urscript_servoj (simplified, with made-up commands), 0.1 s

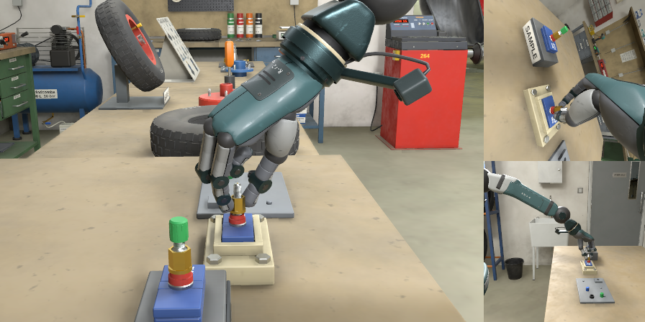R joints 14 15 104 19 -30, 621 -145 65, 6 -33 -94, 99 16 1, 3, tips 14 33 124, 16 57 125, 6 44 74. Torso joints 486. Camera 787 335 240, -32 -91 -26, -94 34 -1
servoj([0.2457, 0.2662, 1.8203, 0.3286, -0.5238])
rq_move(248)
set_thumb([0.014, 0.033, 0.124])
set_index([0.016, 0.057, 0.125])
set_middle([0.006, 0.044, 0.074])
set_torso([0.486])

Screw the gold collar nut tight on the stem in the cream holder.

servoj([0.2713, 0.2938, 1.7630, 0.4233, -0.1495])
rq_move(255)
set_thumb([0.016, 0.043, 0.121])
set_index([0.018, 0.049, 0.122])
set_middle([0.006, 0.043, 0.071])
